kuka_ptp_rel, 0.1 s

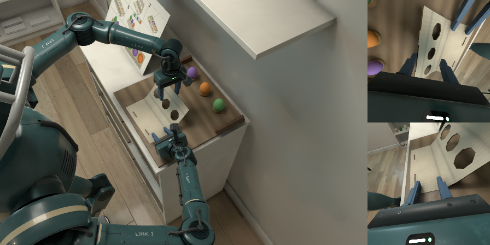R joints 70 30 -104 89 -38 22 -82, 441 55 29, 1 88 -48, 100 0 1, 41. L joints 90 27 -96 75 -84 87 -43, 534 144 114, -8 -2 -100, -100 0 8, 59. Torso joints 379. Base. Camera 205 -461 984, 30 45 -84, 85 -52 2

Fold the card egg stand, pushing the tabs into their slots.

L: PTP_REL {A1 0.68, A2 1.41, A3 0.29, A4 3.18, A5 0.29, A6 0.48, A7 1.80}
L: GRIP(58.3)
